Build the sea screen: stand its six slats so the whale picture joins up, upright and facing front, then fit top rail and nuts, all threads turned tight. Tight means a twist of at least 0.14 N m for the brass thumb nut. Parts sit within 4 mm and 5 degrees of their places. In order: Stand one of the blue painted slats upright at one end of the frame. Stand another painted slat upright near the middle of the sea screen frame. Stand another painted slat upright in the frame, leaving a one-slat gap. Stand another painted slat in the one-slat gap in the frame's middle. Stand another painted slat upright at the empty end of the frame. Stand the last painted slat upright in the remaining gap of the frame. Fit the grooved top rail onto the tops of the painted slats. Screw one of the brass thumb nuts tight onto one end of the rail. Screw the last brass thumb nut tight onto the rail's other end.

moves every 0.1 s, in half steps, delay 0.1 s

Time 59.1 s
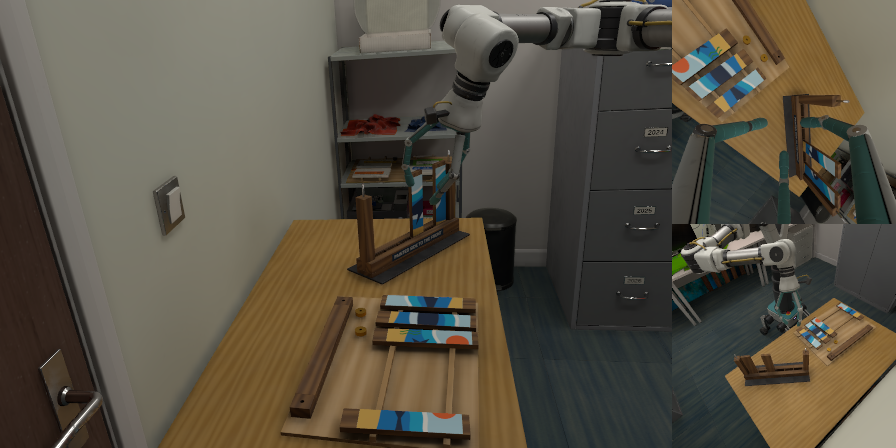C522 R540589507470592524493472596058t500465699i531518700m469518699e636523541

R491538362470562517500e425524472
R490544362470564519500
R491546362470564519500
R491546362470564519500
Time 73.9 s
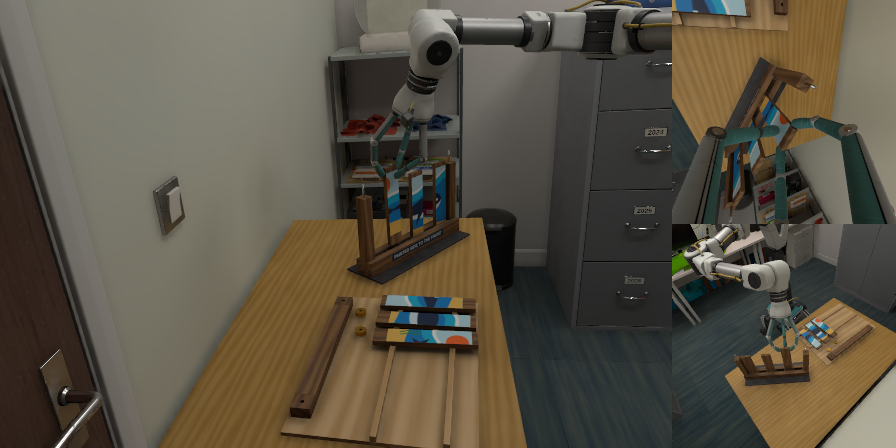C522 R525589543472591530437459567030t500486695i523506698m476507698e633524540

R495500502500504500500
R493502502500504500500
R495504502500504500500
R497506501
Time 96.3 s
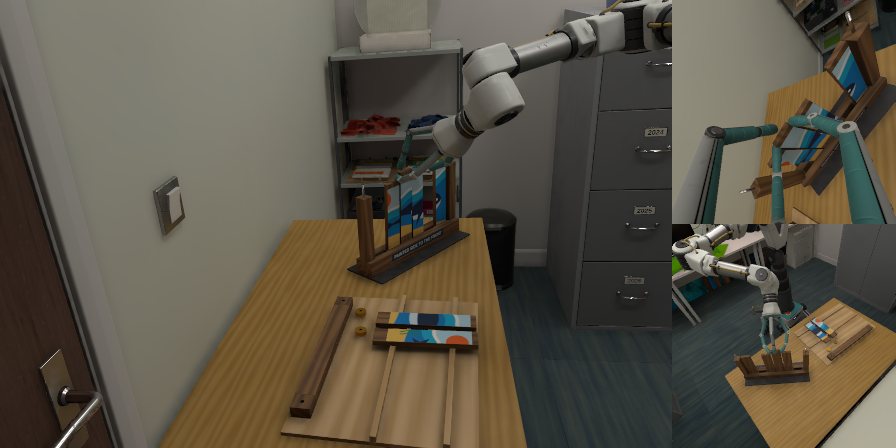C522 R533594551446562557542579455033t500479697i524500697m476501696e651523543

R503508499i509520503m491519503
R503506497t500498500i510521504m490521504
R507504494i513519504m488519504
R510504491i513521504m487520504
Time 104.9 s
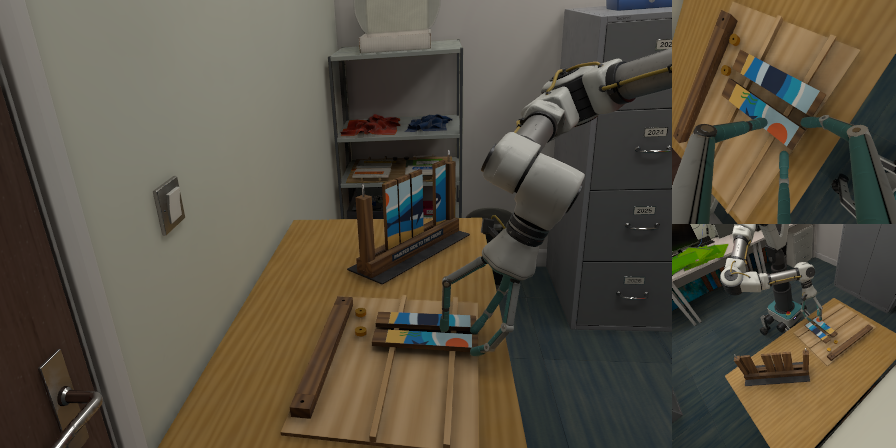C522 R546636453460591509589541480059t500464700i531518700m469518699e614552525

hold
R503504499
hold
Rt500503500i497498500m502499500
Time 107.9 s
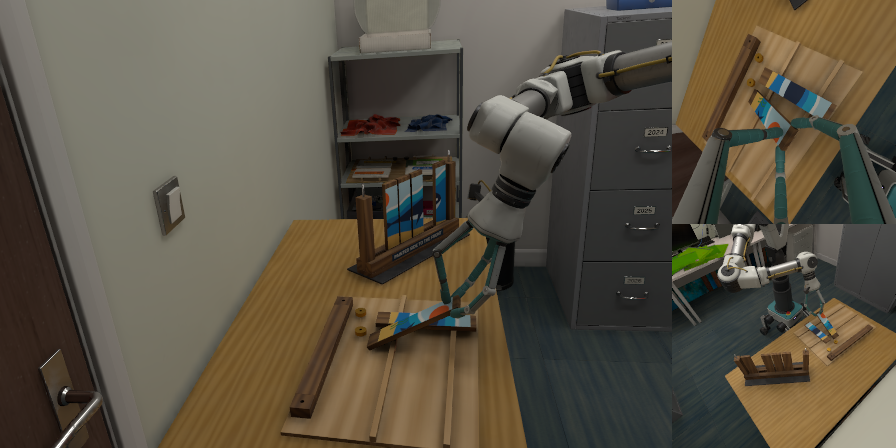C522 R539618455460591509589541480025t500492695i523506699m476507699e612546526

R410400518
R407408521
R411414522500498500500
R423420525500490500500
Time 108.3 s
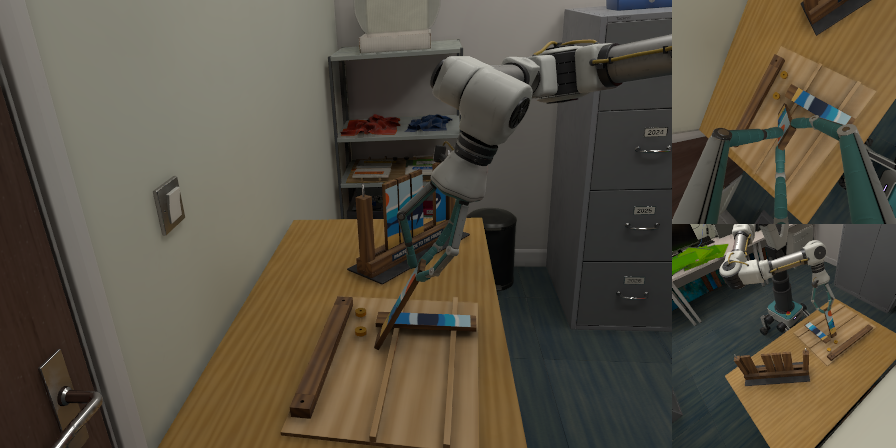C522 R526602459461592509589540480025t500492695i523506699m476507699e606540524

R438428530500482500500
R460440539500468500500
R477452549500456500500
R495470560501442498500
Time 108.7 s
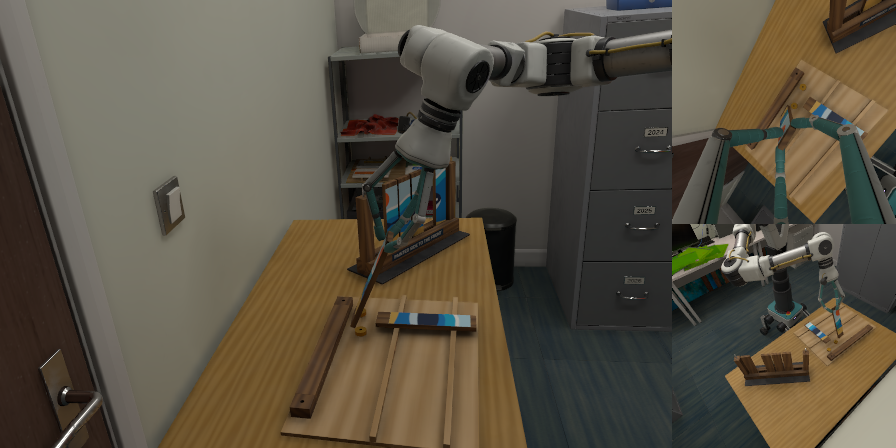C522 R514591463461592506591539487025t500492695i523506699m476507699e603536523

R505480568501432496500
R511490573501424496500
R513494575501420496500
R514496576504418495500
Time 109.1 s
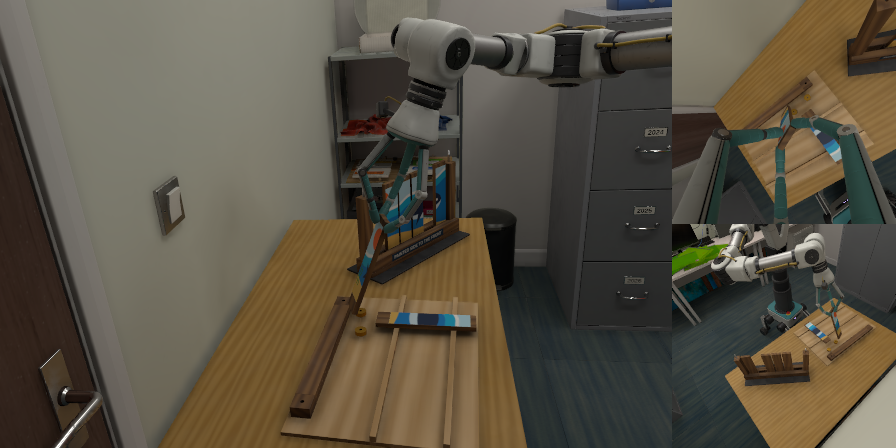C522 R514587472464593493591537519025t500492695i523506699m476507699e612534529

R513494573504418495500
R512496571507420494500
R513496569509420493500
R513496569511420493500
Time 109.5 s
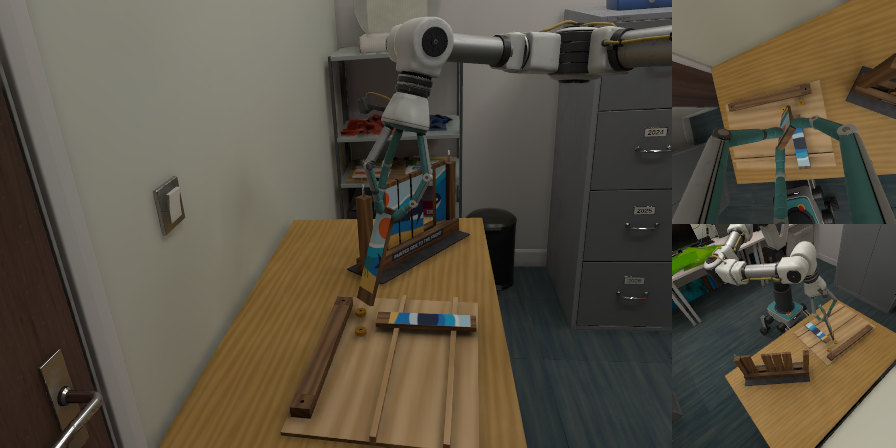C522 R516587484473594480575534557025t500492695i523506699m476507699e617533532

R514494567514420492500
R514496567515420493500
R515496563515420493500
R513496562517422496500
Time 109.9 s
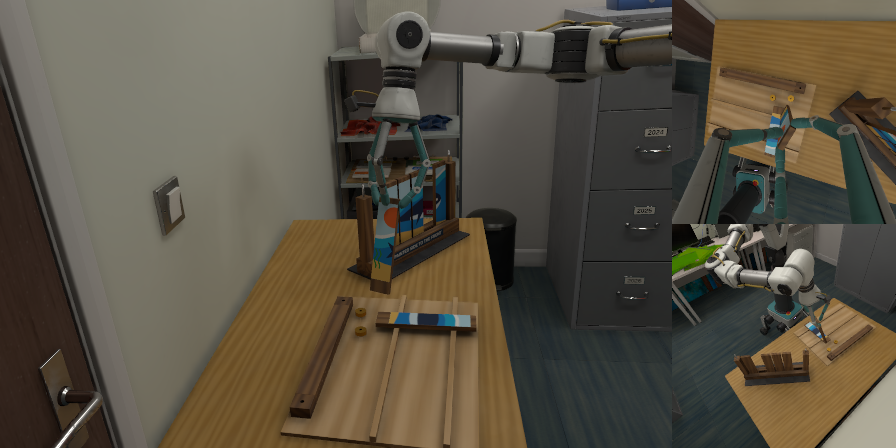C522 R519587495486596477545526586025t500492695i523506699m476507699e615532531

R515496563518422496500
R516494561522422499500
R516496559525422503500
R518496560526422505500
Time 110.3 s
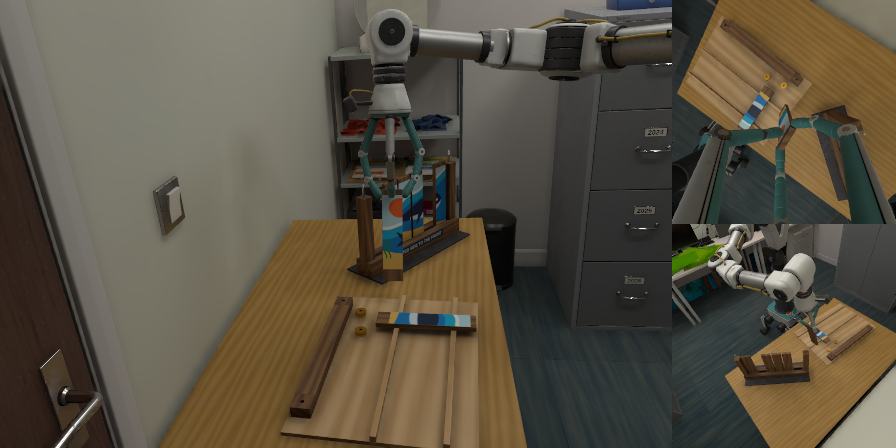C522 R522587506497599483505517598025t500492695i523506699m476507699e611531529

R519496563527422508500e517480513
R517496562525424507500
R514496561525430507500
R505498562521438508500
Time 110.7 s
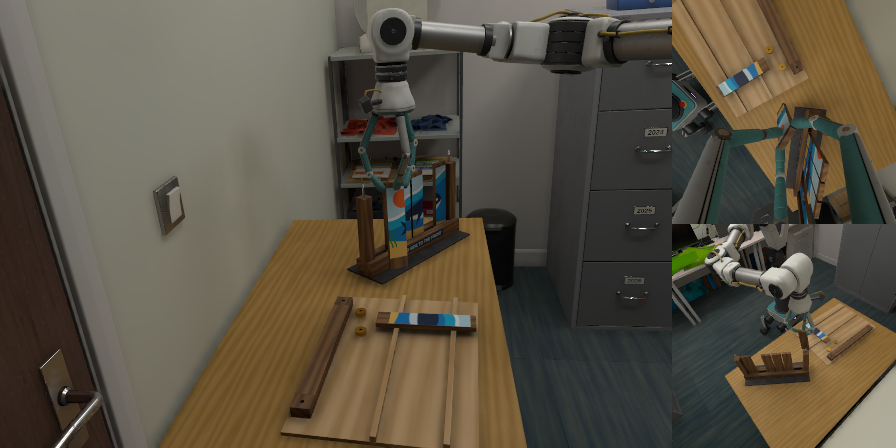C522 R524587517498600496463503593025t500492695i523505699m476507699e613528531

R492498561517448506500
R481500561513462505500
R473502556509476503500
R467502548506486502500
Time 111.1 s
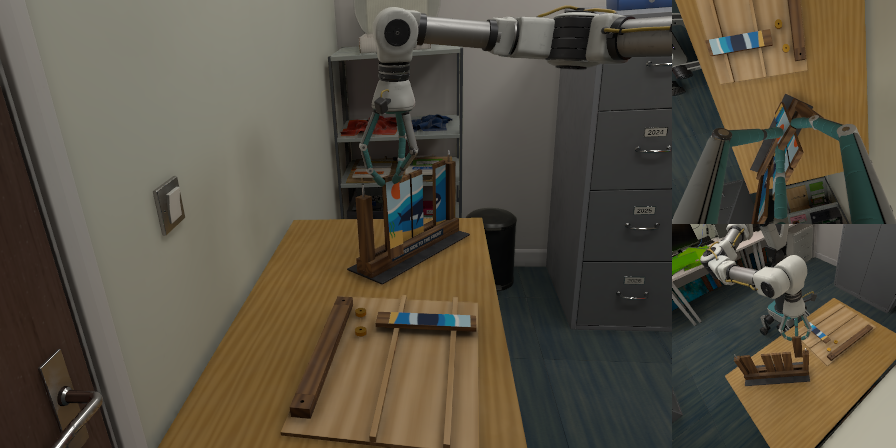C522 R523588527494600505437493577025t500492695i523505699m476507699e616526532

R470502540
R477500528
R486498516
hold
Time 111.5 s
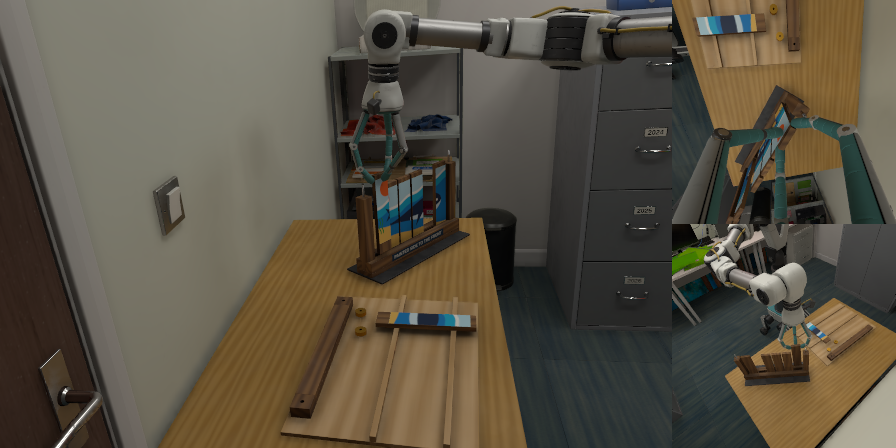C522 R518589535494600506432491573025t500492695i523505699m476507699e612526530

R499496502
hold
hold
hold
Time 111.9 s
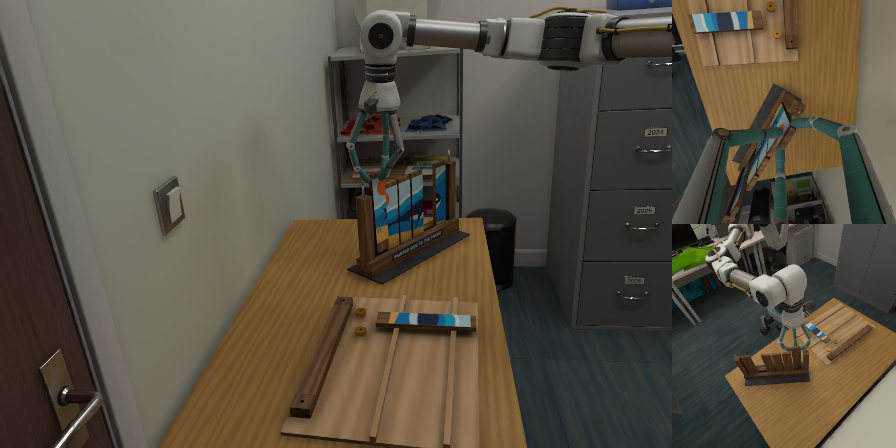C522 R517589536493600507432491573025t500492695i523505699m476507699e611526530

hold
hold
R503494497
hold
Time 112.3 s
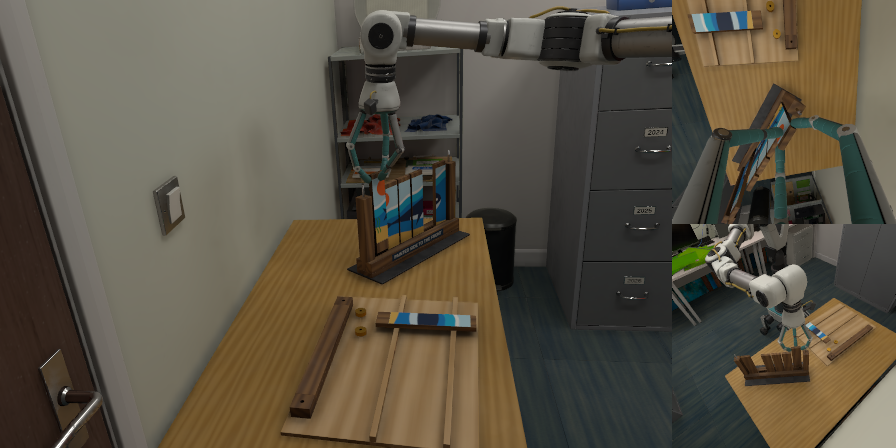C522 R517589536493600507432490573025t500492695i523505699m476507699e611526530

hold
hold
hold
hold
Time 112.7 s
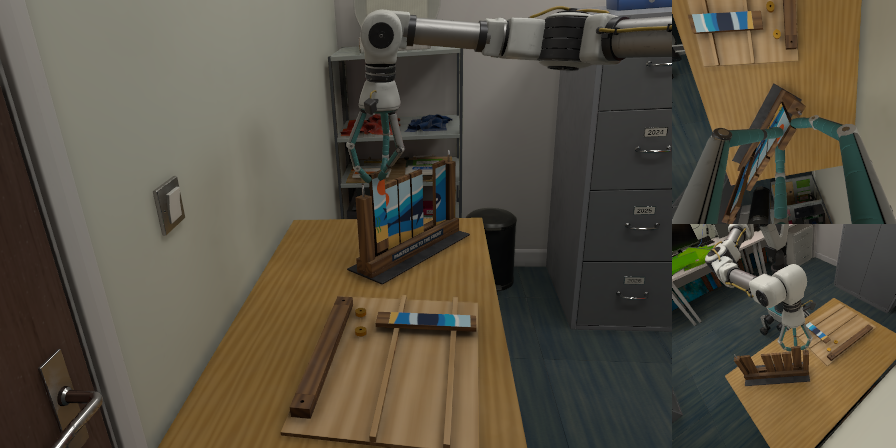C522 R517588536493600507432490573025t500492695i523505699m476507699e611526530

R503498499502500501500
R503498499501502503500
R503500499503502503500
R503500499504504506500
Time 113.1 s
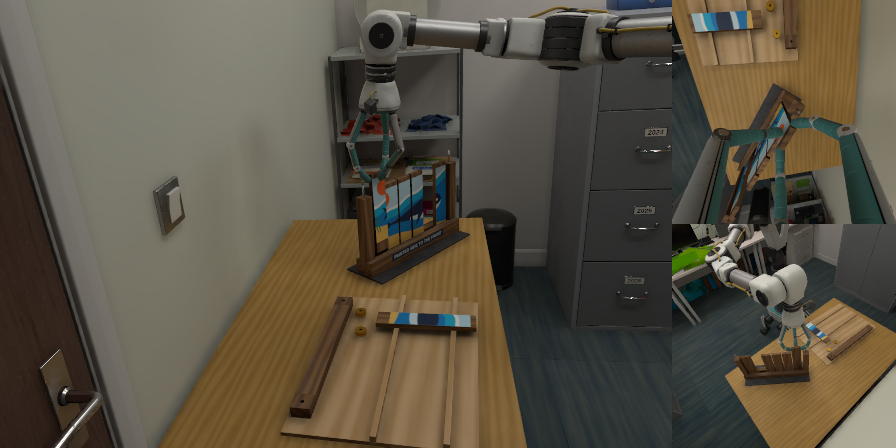C522 R517589536493599507432490573025t500492695i523505699m476507699e612526530

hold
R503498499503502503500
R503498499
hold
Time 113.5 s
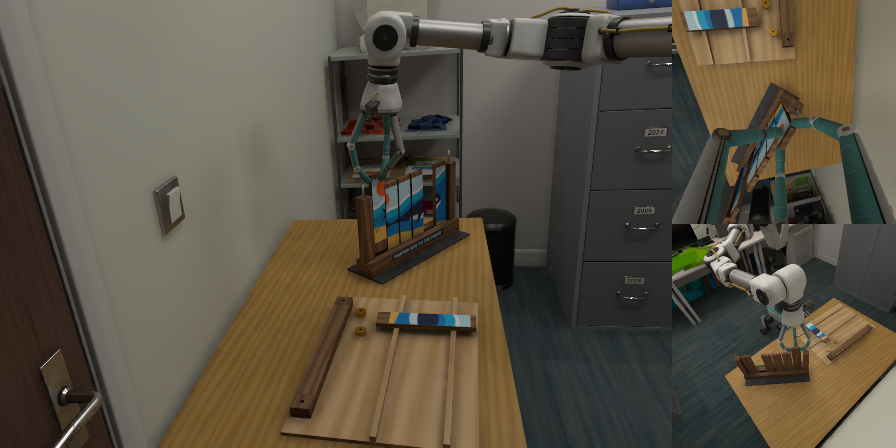C522 R517589536491599509434487574025t500492695i523505699m476507699e613526531

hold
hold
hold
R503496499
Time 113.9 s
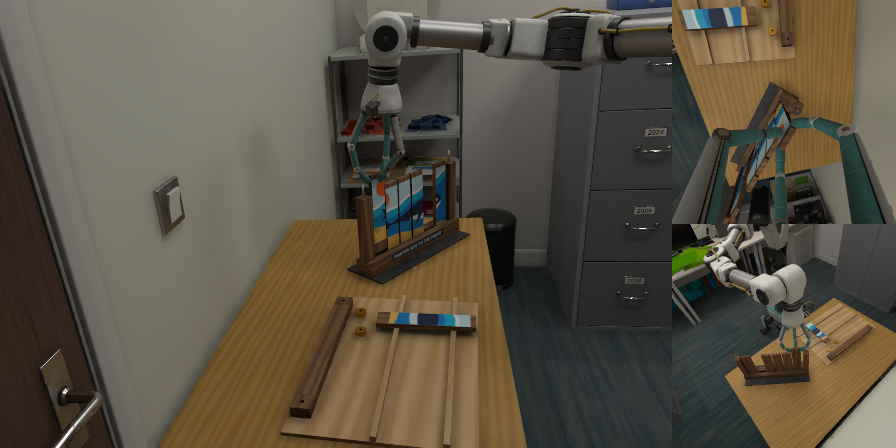C522 R517589536491599509434487574025t500492695i523505699m476507699e613526531

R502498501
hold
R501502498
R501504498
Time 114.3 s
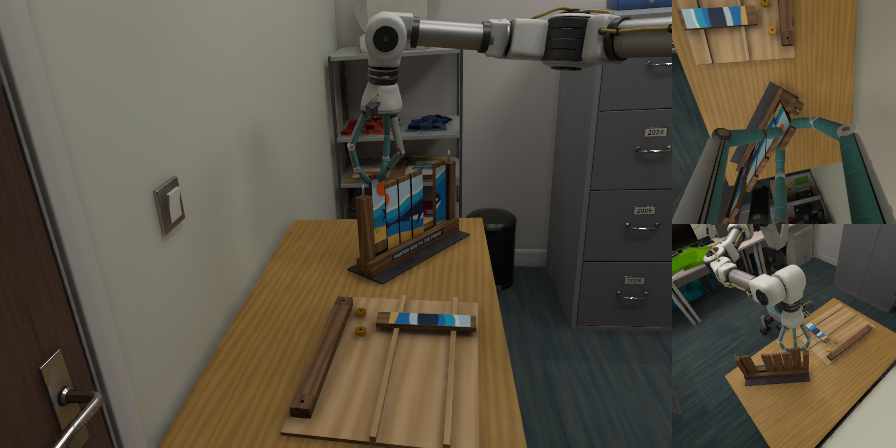C522 R517590537491599509434487574025t500492695i523505699m476507699e613526531

R501508496
R503510499
R503510497
R503508497
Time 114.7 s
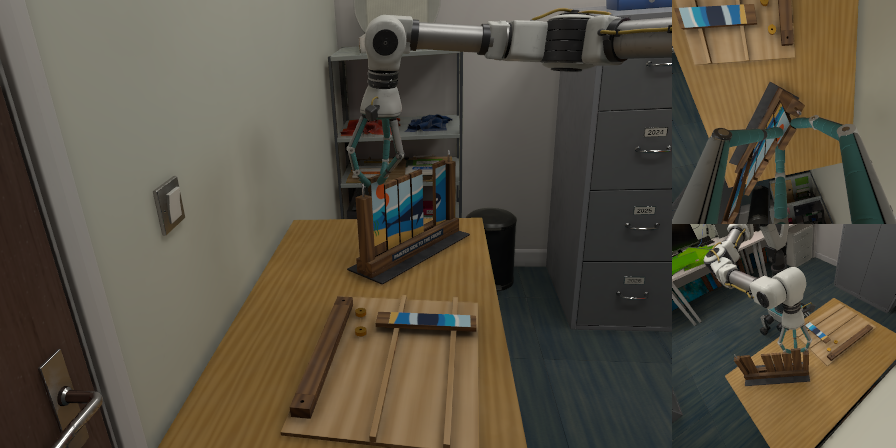C522 R516591537490599509434487574025t500492695i523505699m476507699e613527531

hold
hold
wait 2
R499500504
R495504509499502502500
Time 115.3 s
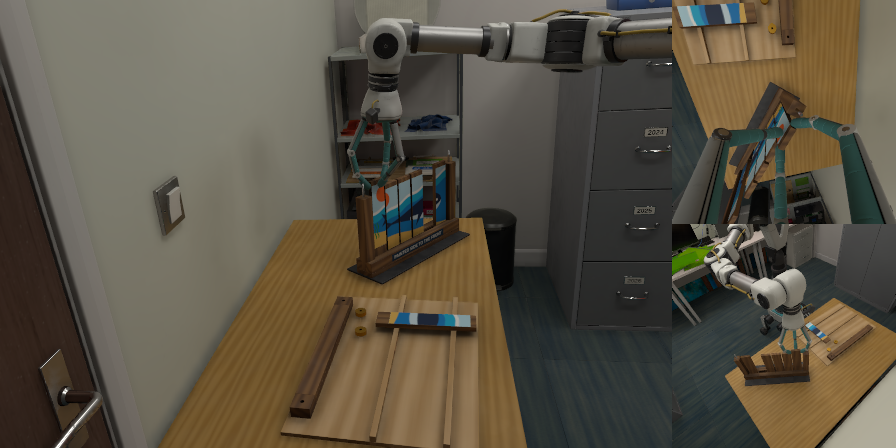C522 R517593537491599509434487574025t500492695i523505699m476507699e613527531

R492508510
R493514506
R497516501
R503518499i482495495m517496496
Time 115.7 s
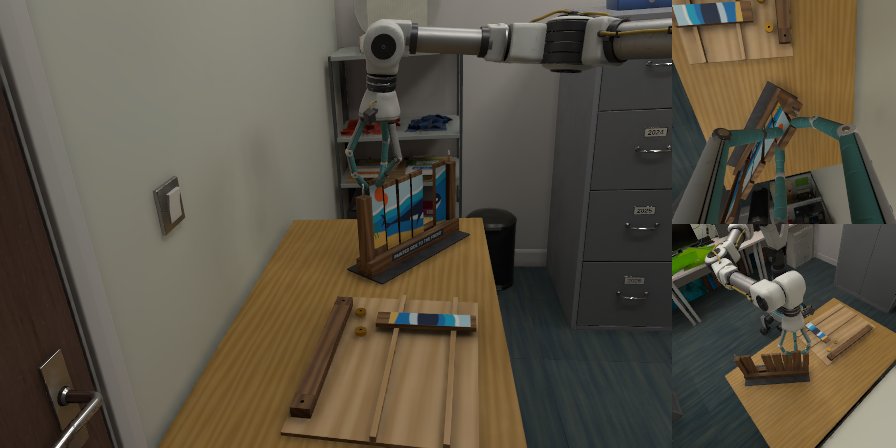C522 R515593538490599509435486574025t500492695i523505699m477506698e612528530

R506522496t500493502i488499497m511500499
R506524496t500482503i499506499m499506501
R505526498t500475503i505514500m491511503
Ri507510501m490512504
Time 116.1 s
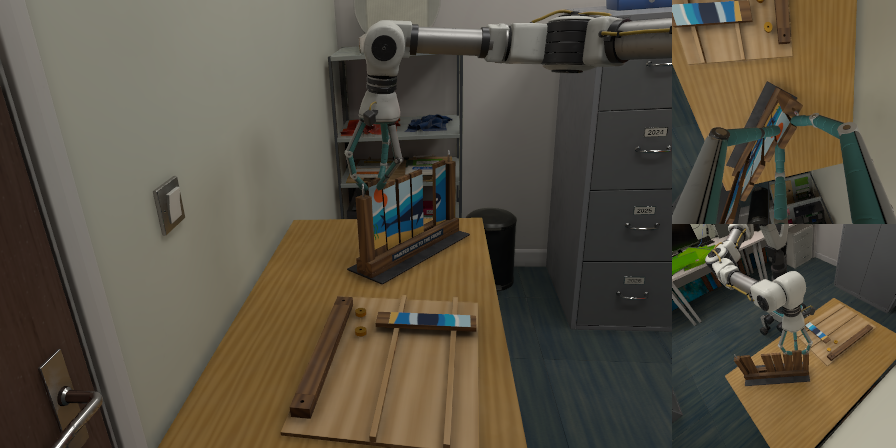C522 R515594538489599510435486574032t500483697i526505699m478506696e612528530

R502520501t500491501i505510501m489510505
R501514503i502505501m488509506
R500506504i499502500m486509506
R500498504i499499500m485509507
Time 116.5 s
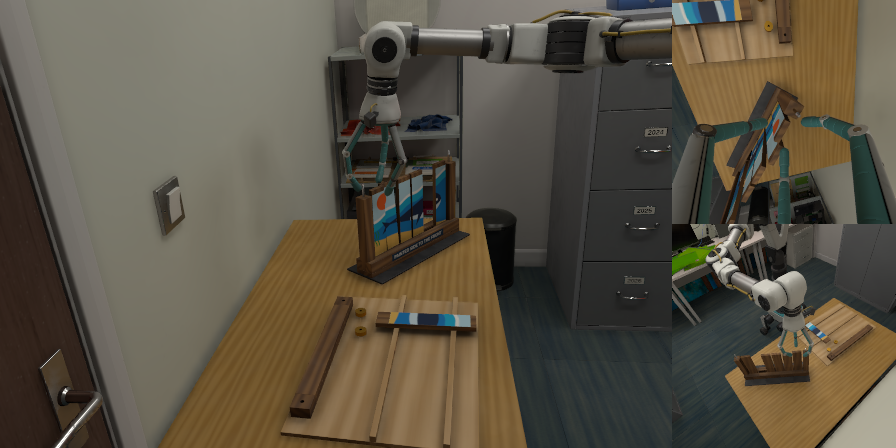C522 R515594537490599510435485574055t500465699i532519700m476514695e612528530

R502498505m485510507
Rm498501501
Rm506496498
Rm507495497
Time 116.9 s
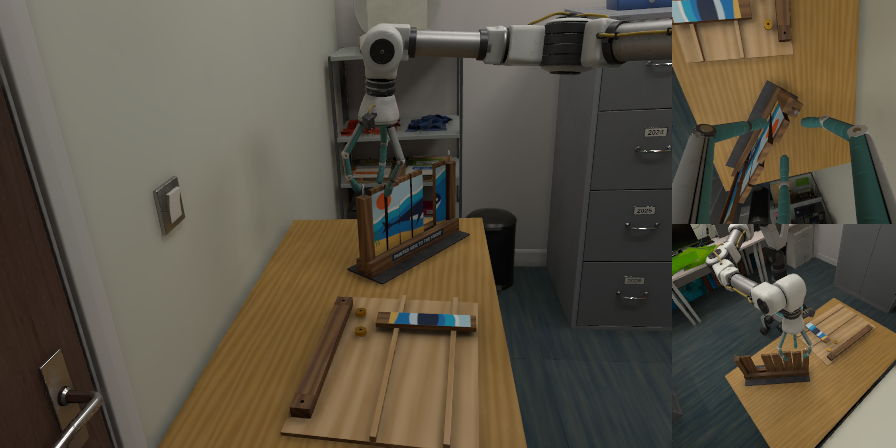C522 R515595539490599509435487574065t500464699i531518700m461523702e612528530

hold
Rm502498499
hold
hold
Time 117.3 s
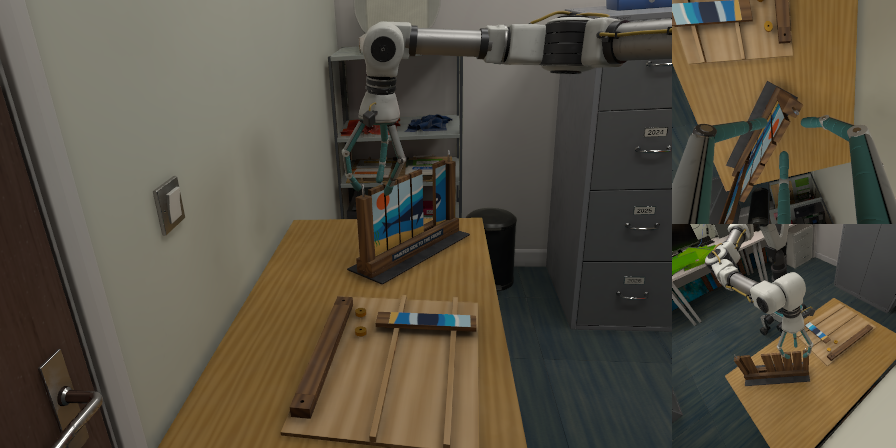C522 R515594538490599509435486574060t500464699i531518700m468518699e612528530

hold
hold
R506490496
R512482492
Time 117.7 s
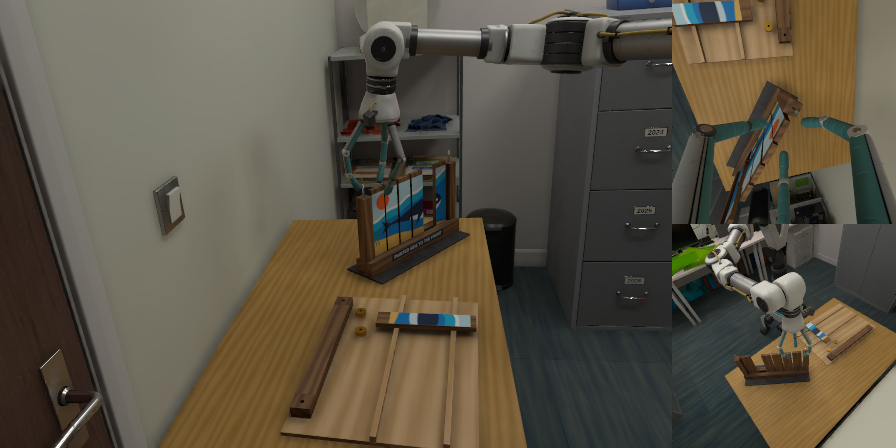C522 R515594538490599509435486574059t500464699i531518700m469518699e612528530

R529468491499508502500
R547458494499518504500
R569456498495532507500
R584460499494546511500
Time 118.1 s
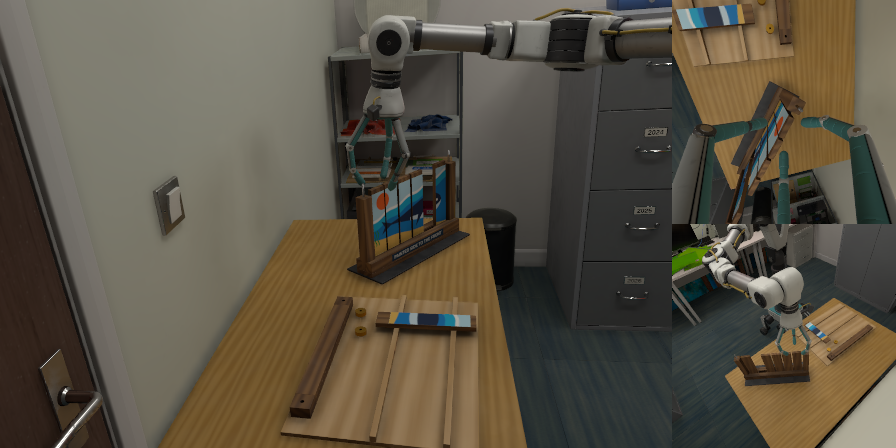C522 R518590537489599509437486577059t500464699i531518700m469518699e616527532

R581478488491558514500
R569496468488568515500
R546520440484572513500
R521536416482574513500
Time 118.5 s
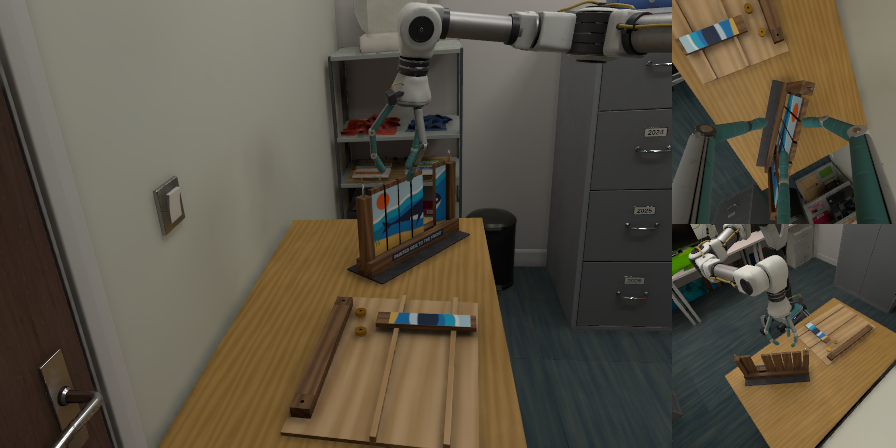C522 R530586536485598509463486592059t500464699i531518700m469518699e630525539

R506548398482574515500
R497554388482576515500
R494556385481576516500
R495556383481576516500
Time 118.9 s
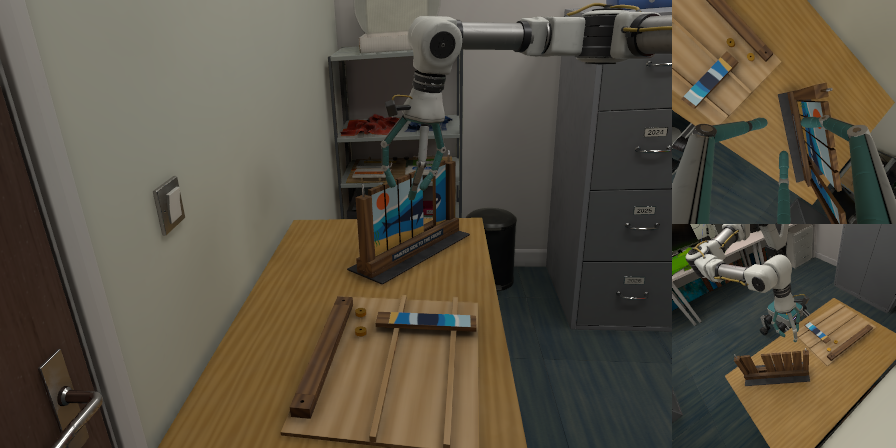C522 R532593522481598507503493600059t500464699i531518700m469518699e632527539

R493558382481576516500
R494558378481578516500e467524486
R495558381479578516500
R499556387479576516500
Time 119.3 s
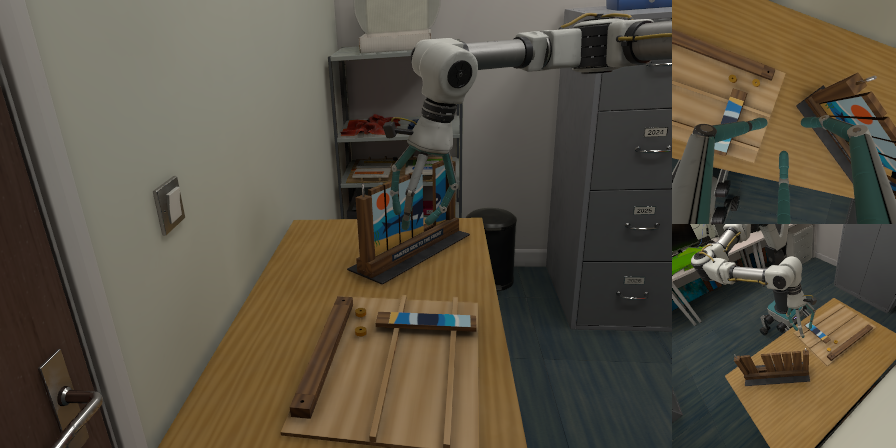C522 R530603504475597507544504590059t500464699i531518700m469518699e628531538

R512554398479576516500
R523550408477574515500
R539548423475574516500
R550544433473574516500
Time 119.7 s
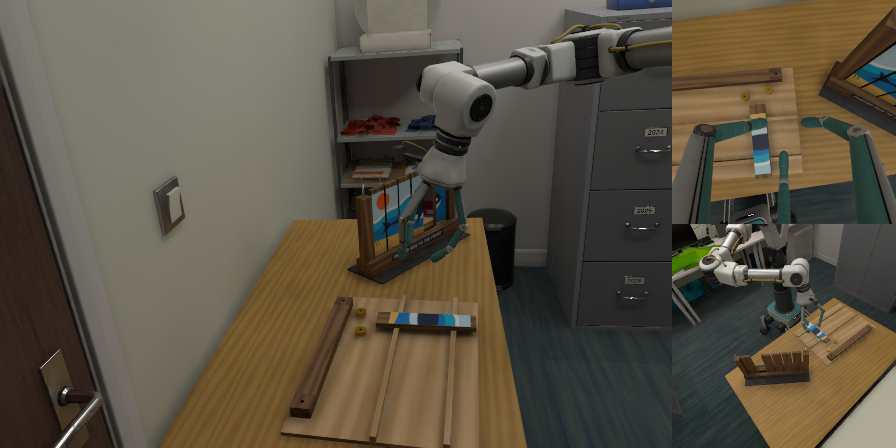C522 R531612487470595508575518564059t500464699i531518700m469518699e623535535

R560542441473574516500
R563540445473572516500
R564542447473570516500
R561542450473568516500
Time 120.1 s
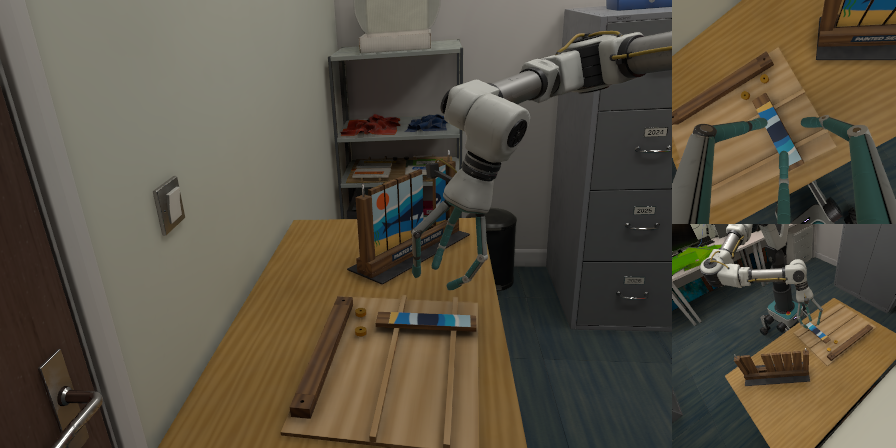C522 R539619477465593508591532526059t500464699i531518700m469518699e625539535

R553544456476558512500
R544542463481548510500
R529536474487532506500
R519526484492520504500
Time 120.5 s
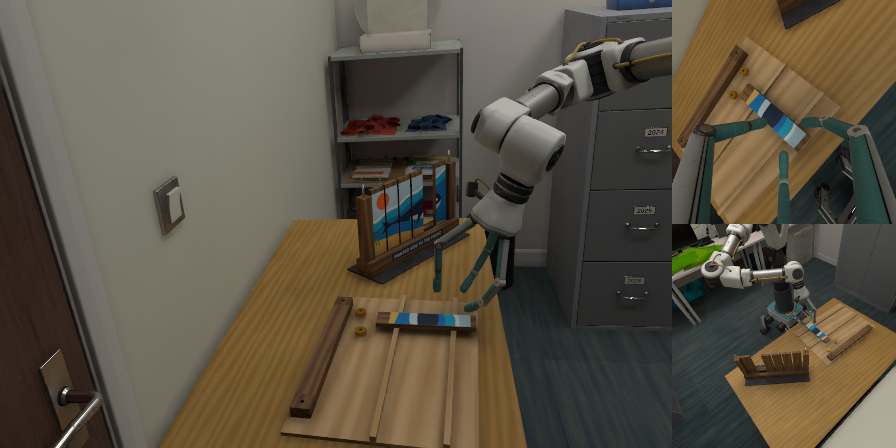C522 R547626470460591508591540490059t500464699i531518700m469518699e627543535

R509516493
hold
hold
hold
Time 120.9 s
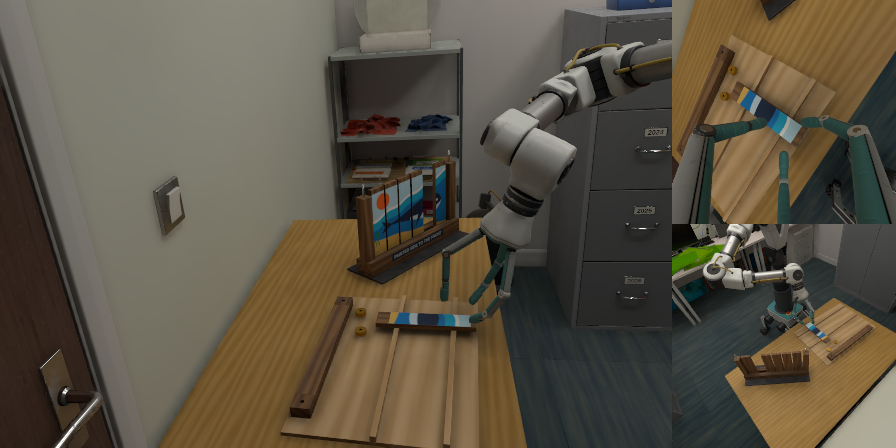C522 R549630469460591508589541481059t500464699i531518700m469518699e627545534

hold
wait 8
R503504499
R503510499
R503520499
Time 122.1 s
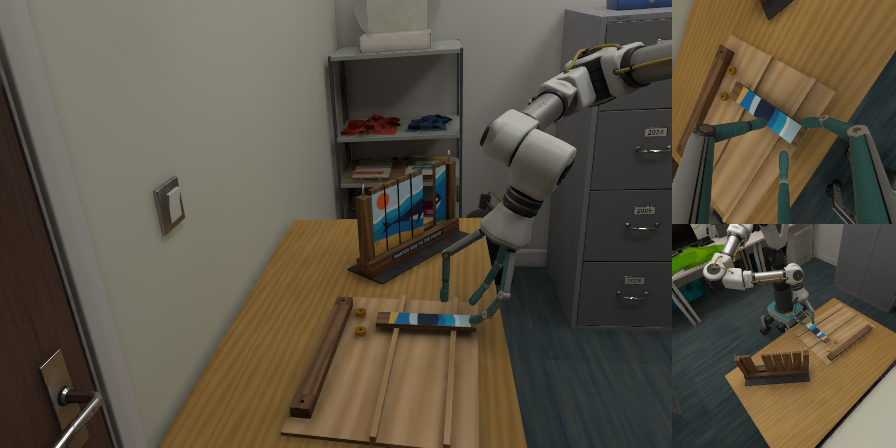C522 R549630469460591508589541481059t500464699i531518700m469518699e627545534

R501526496
R501530496e499506497
R501528496e499504497
R501522498
